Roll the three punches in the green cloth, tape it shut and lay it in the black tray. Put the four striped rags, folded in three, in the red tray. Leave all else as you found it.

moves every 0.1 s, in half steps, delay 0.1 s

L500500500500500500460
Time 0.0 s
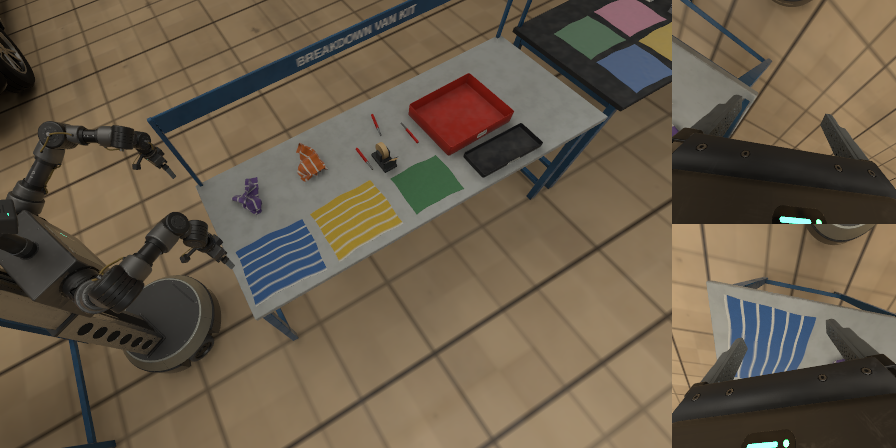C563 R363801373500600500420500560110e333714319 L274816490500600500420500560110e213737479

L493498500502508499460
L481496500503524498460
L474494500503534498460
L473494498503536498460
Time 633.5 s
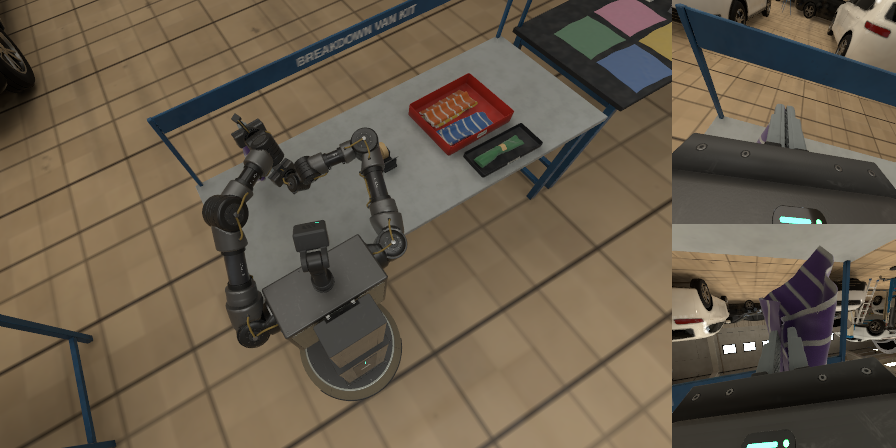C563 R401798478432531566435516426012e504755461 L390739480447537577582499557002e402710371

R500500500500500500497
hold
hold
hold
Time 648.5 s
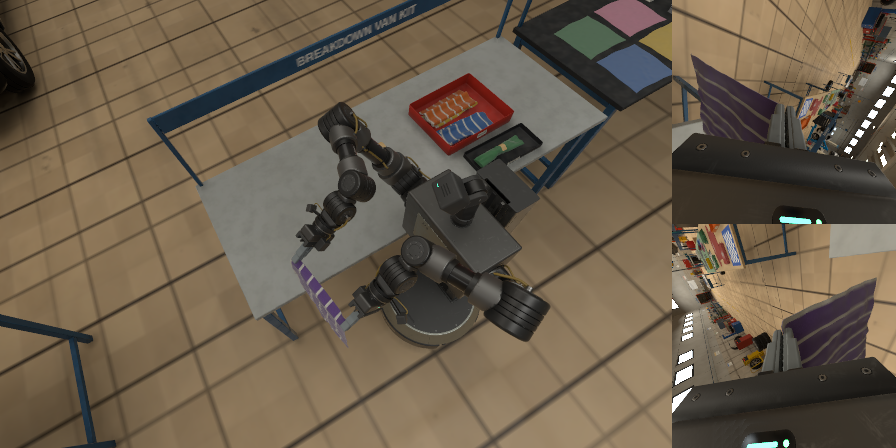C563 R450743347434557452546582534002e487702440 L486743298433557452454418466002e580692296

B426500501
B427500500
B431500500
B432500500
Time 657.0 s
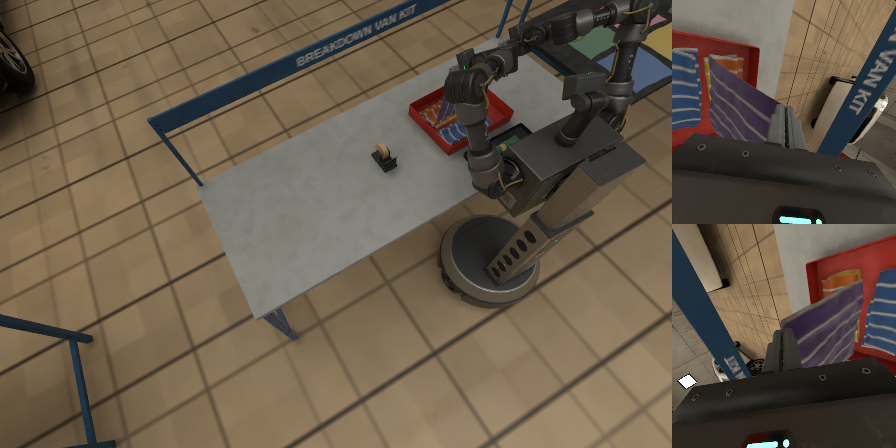C563 R649759581465569564533573440002e733701542 L595759551465569564467427560002e580697462

R503532493492502495500 L499534498492502495500
R503532493493502497500 L501532497492502495500
R503530493493502497500 L502530496493502497500
R503528493493500497500 L502528496493502497500
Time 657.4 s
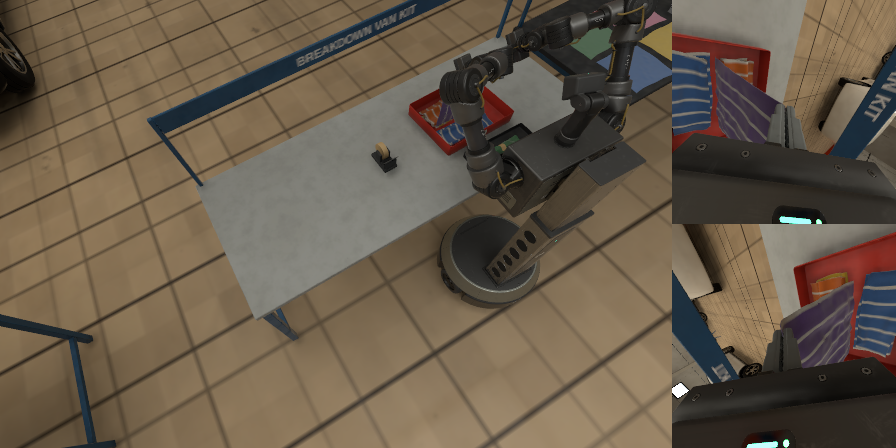C563 R649766580468573561534569436002e730703545 L594766551468573560466432564002e578699465

R505524490492500495500 L505524492493500497500e498502504
R507520486492500495500 L507520486492500495500e502500499
R513516475493500497500 L513516475492500495500
R517516468493500497500 L517516468493500497500
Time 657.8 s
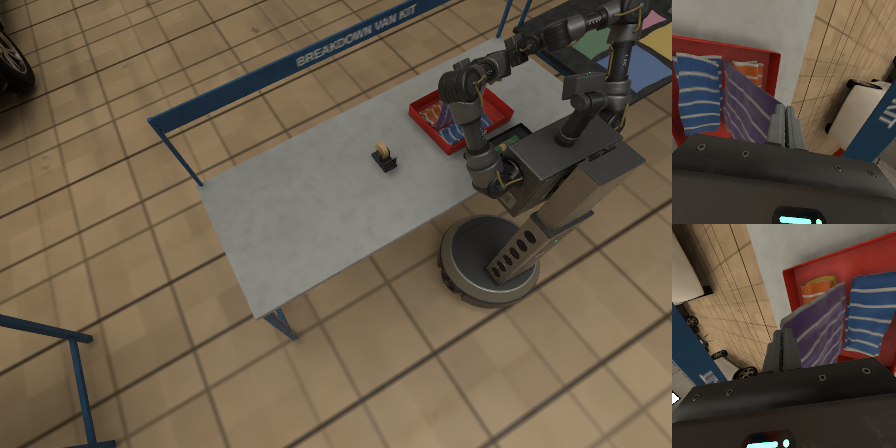C563 R650771577470577557536564432002e730704546 L596771549470577557464436568002e577700466

R519518466492500495500 L518518465493500497500
R518520469491500494500 L517520468492500495500
R518524469490500495500e504496495 L515522469490500495500
R517526470490500495500 L517526470490500495500
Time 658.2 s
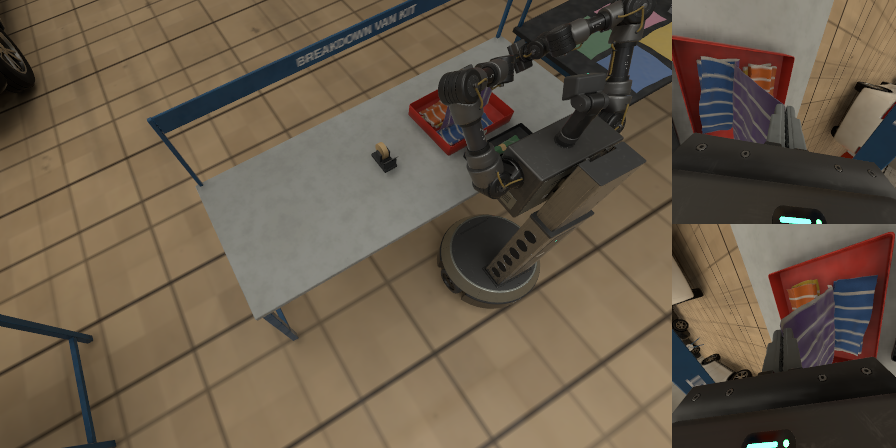C563 R654774570472580552538559429002e731704546 L599775542472580553463440571002e577700465

R515528469491500497500 L517526470491500494500
R515528471492500495500 L515528471491500494500
R514528474492500495500 L514528474491500497500
R513528475492500495500 L513530475491500497500
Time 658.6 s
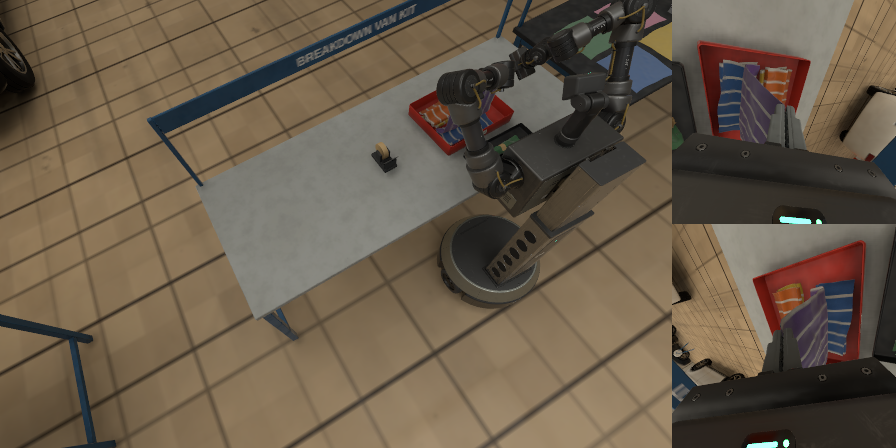C563 R657780564475584548540554426002e731704546 L603780536475584547460447575002e576701465

R512528478491500497500 L512528478492500495500
R512526478491500497500 L510526479492500495500
R510524482492500495500 L510526479492500495500e503502505
R508524483492500495500 L510524482492500495500
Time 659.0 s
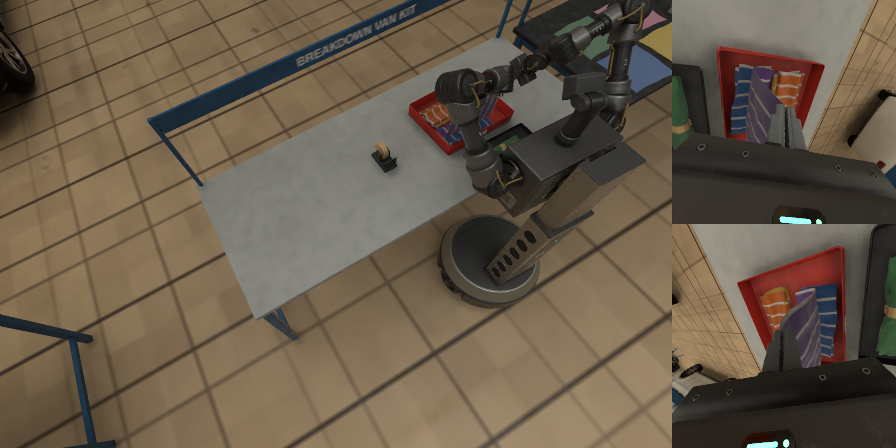C563 R660786560477588542541548423002e731705548 L605786531478588542459452577002e575702467

R507520486493500497500 L506518487493500497500
R505514490496500498500 L505514492494500499500
R502506496 L502508496
R502502499499500498500
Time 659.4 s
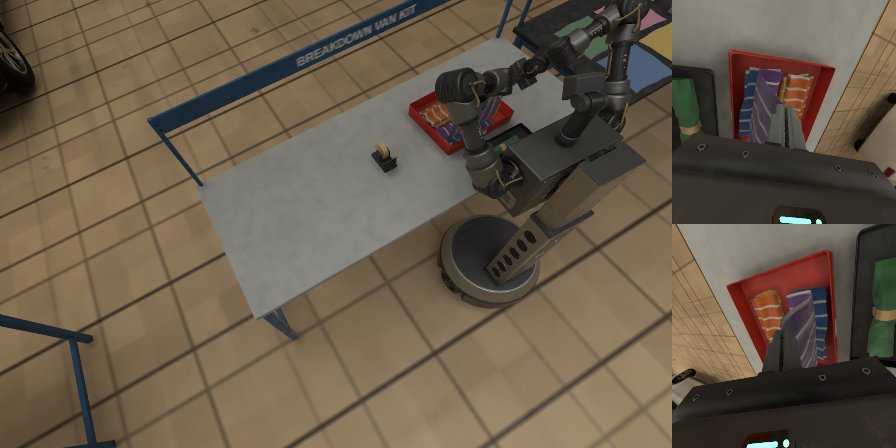C563 R661790557479590539542544421002e730706549 L606790529479590539458456579002e575702468

R500500500
hold
hold
hold
hold
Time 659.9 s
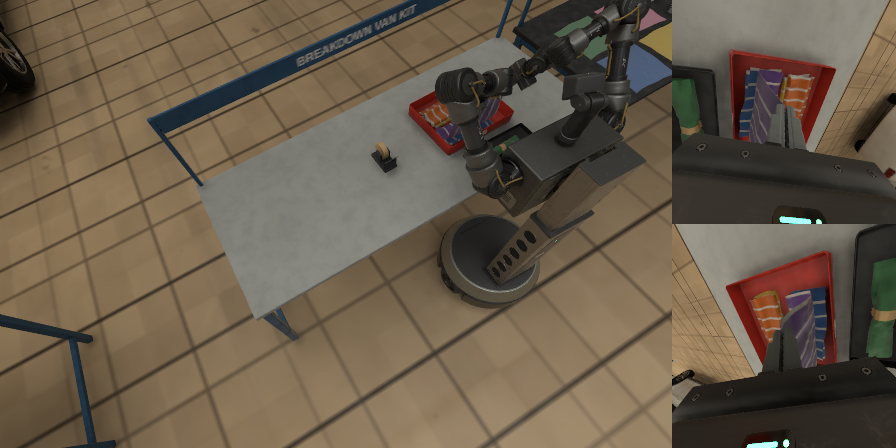C563 R661790557479590539542544421002e730706549 L606790528479590539458456579002e575702469

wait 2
R499502503498500501500 L499504503499500498500
R497506507497500499500 L499508506498500497500
R494514513496500498500 L495514510496500498500
R492520517496500498500 L491520515496500498500
R490526521496500498500 L488526522495500496500
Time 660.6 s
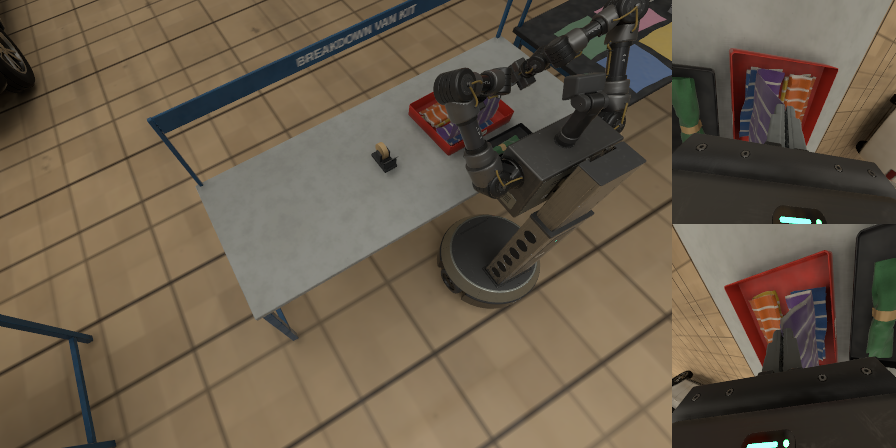C563 R660791559480591537543542420002e729708551 L606792530480591538457458580002e574704470

R487530525494500499500 L486530526495500496500
R485534529494500499500e482522521 L484532527496500498500
R483534530496500498500 L485534529496500498500
R483534530496500498500 L485534531496500498500
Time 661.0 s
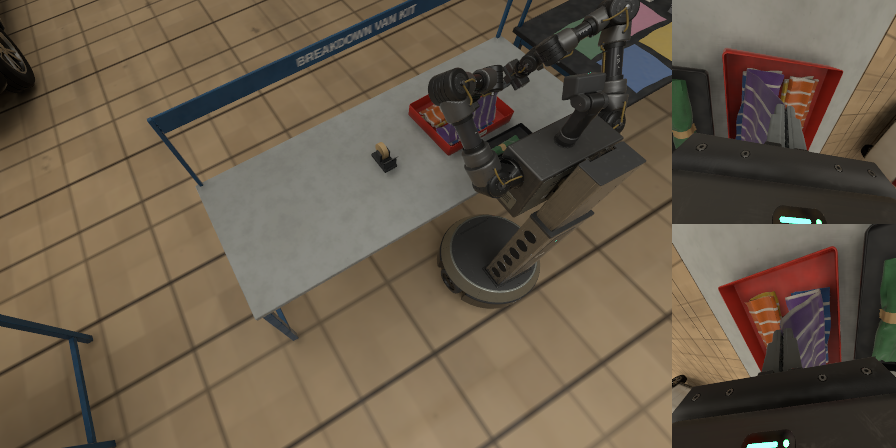C563 R658797564481592534543539419002e726712555 L603798535482592534456461581002e571709475

R483534530496500498500 L482536531496500498500
R485534531 L483534530497500499500
R485532531497500499500 L485532531497500499500
R483532532497500499500 L484530534497500499500
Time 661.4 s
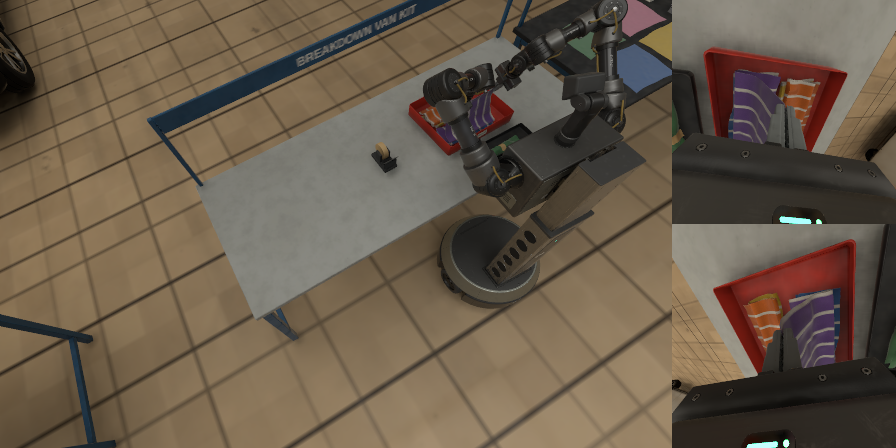C563 R654805570483593532544536418002e722718560 L600805541484593532456464582002e569715482

R481532536497500499500 L482532535497500499500e496526524
R481534536499500498500 L479534535e498524523
R482532535499500498500 L481532534499500498500e497526521
R485530529499500498500 L485530529499500498500
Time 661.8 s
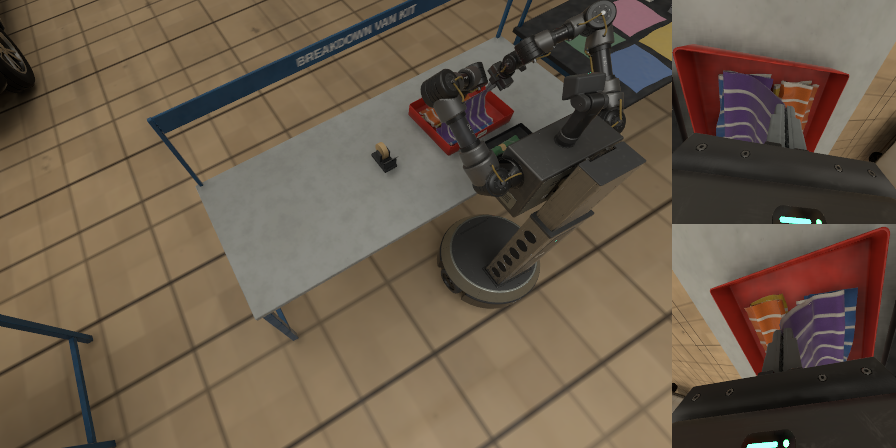C563 R650812578484594530544534417002e718724564 L596812548484594530456466583002e568721487

R488530522 L488528522
R493528512 L493528512
R498526504 L497524507
R500520500501500502500 L500520500
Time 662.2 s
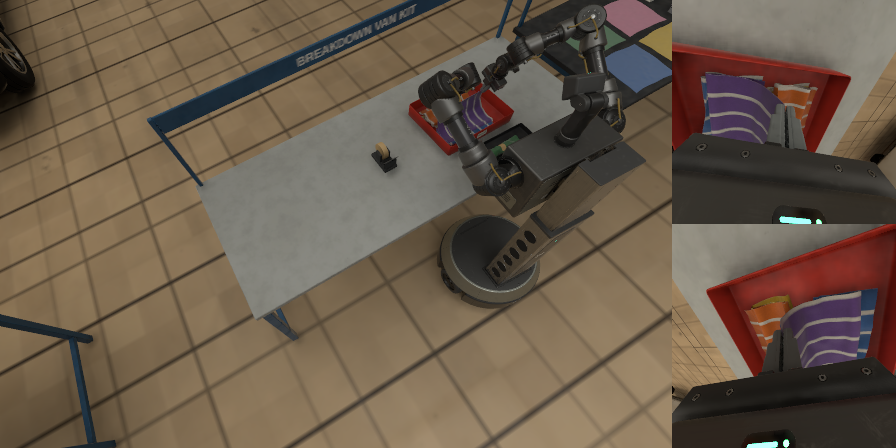C563 R648818582485594529545533417002e715729567 L593818553485594529455467583002e567726491

R502514499 L501514497503500501500
R502506499501500502500
hold
hold
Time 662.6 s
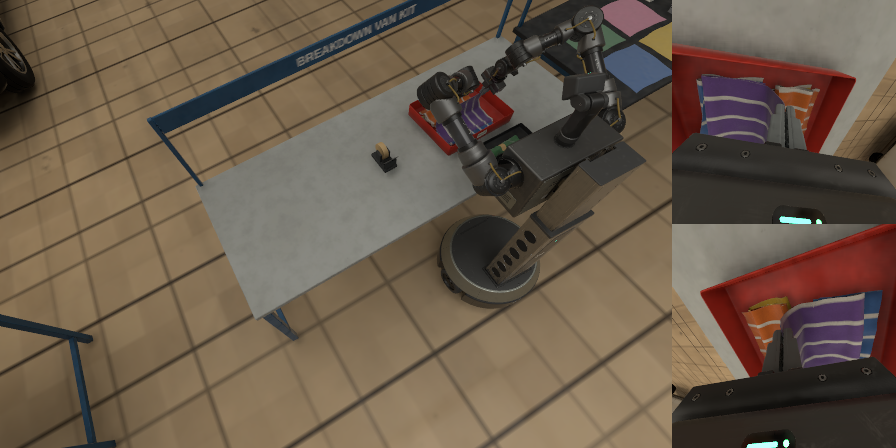C563 R648821582484594530544534417002e714731568 L593822553485594530456466583002e567728492

R501504497503502501500 L502504499501500502500
R503510493 L502508496502500503500
R505516490506500501500e494500499 L503516491503500505500
R509518487507500503500 L506520487506500506500
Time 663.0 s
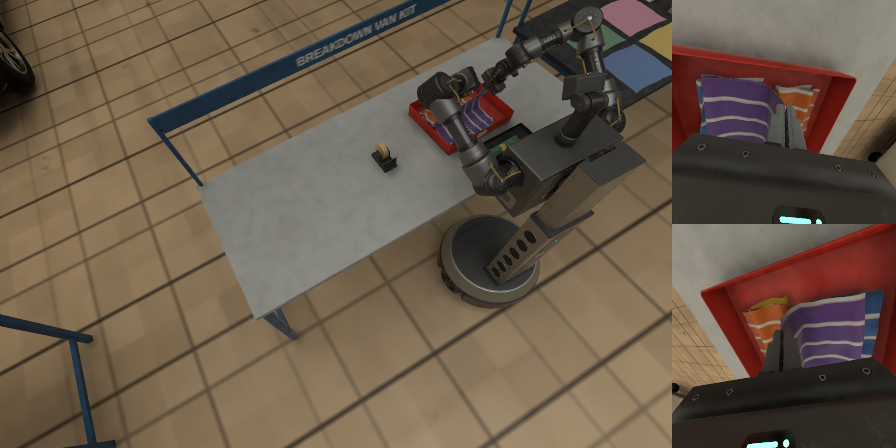C563 R648822582484594531543535417002e714732568 L593822553484594531456465583002e567728493

R508520483509500503500 L509522485508500505500
R510522482508500505500 L511520481509500503500
R511524481508500505500 L510522479508500505500
R512522478508500505500 L510522479508500505500
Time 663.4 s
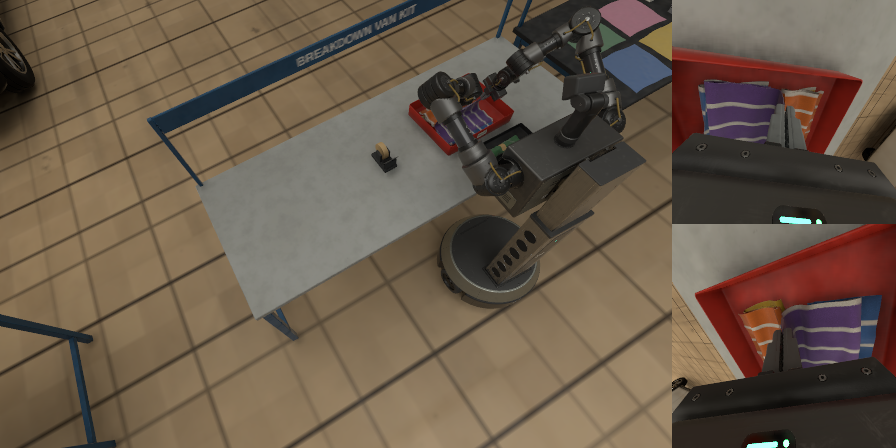C563 R650827579481591536542541419002e713733568 L595827550481591536457459581002e568730494

R512522478507500503500 L513522480507500503500e515502512
R514522477507500503500 L514522477507500503500
R513522475507500503500 L513520475507500503500
R513520475507500503500 L513520475505500504500
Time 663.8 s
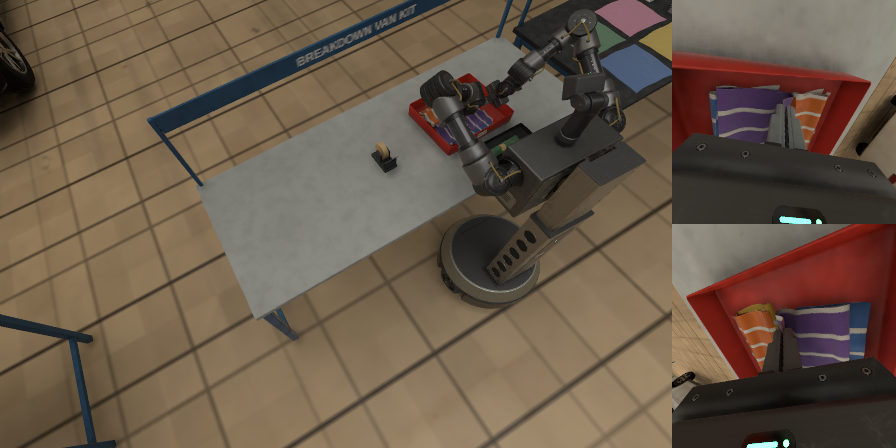C563 R652831574479589541541546421002e711735569 L598831545478589541458454578002e571731497

R512518478507500503500 L512520478505500504500
R512516478507500503500 L512518478508500505500
R512516478507500503500 L512514478508500505500
R512514478507500503500 L512514478507500503500
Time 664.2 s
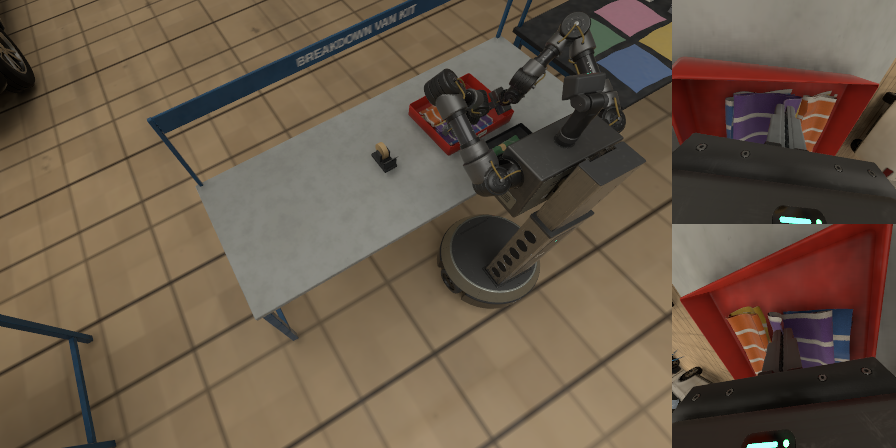C563 R655835569476586545540551424002e706736568 L600836540476586545460449576002e575732501

R511514476508500505500e460500486 L511514476507500503500
R510512479507500503500 L511512476507500503500
R510508482506500501500 L510510482505500504500
R507506486504500502500 L507506488
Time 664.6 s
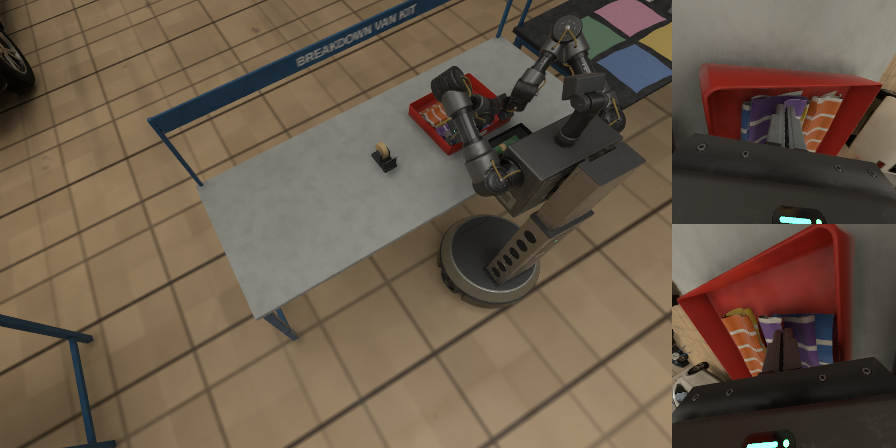C563 R657838565474583549539556427002e698737566 L602838536474583549461444573002e582734505

L503504493501500502500
hold
L500500500
hold
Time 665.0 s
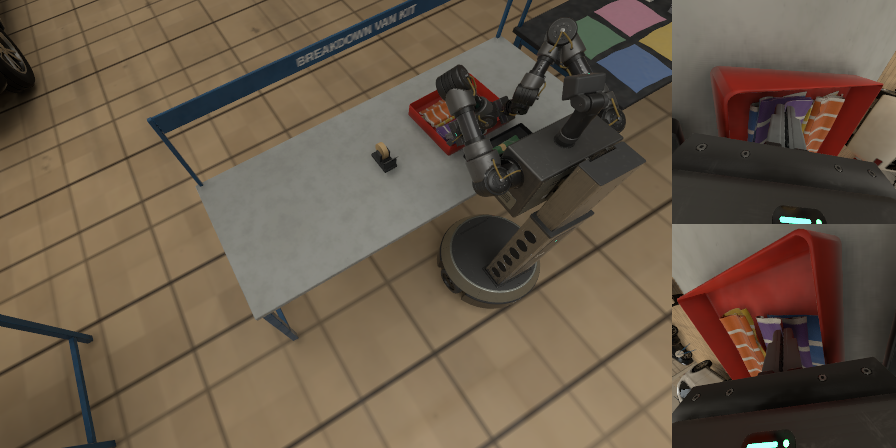C563 R658839563473582551538557427002e695737564 L603839534473582550462443573002e586734507

R500500500500500500516 L500498500500500500516
hold
R502500499 L502500499502500499500
R503498498499500498500 L503500498
